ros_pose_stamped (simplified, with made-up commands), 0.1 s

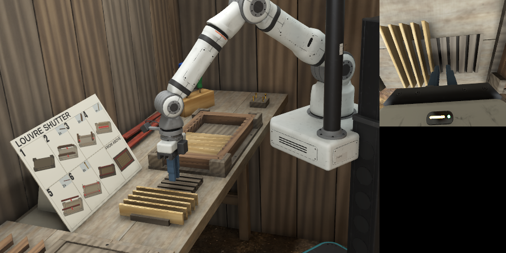R 125 606 74, -3 4 -100, 57 -82 -5, 16. Base. Camera -1087 1289 769, 79 -49 -36, -55 -83 -7
pose: {position: {x: 0.1253, y: 0.6058, z: 0.0740}, orientation: {x: -0.955, y: -0.296, z: 0.009, w: 0.023}}
gripper: {position: 0.0157}
base: {forward: 0.0000, left: 0.0000, turn_left: 0.000}

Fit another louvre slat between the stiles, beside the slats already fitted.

pose: {position: {x: 0.1056, y: 0.6338, z: 0.0697}, orientation: {x: -0.955, y: -0.296, z: 0.002, w: 0.001}}
base: {forward: 0.0000, left: 0.0000, turn_left: -0.001}
